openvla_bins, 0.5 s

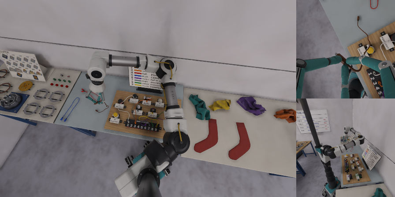R -330 19 787, -32 54 78, 88 -14 45, 9, tips 0 -16 200, 7 3 199, -8 3 199. Base. Camera 1101, -1 -46 -89

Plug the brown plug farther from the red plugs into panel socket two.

125 129 128 128 128 128 0 128 128 128 128 128 128 128 128 128 121 125 128
